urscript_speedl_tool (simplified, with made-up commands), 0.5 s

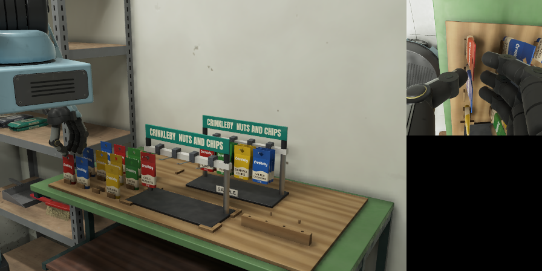R -493 465 1511, 6 99 9, 56 -11 82, 18, tips 0 -22 176, 30 19 178, 0 19 178, -30 19 178. Camera 614, 0 26 96, 100 0 0

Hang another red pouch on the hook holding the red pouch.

speedl(in_tool([-0.001, -0.003, 0.027, 0.00, -0.01, 0.00]), a=5)
rq_move(224)
set_thumb([0.000, 0.000, 0.000])
set_index([0.000, 0.000, 0.000])
set_middle([0.000, 0.000, 0.000])
set_ring([0.000, 0.000, 0.000])
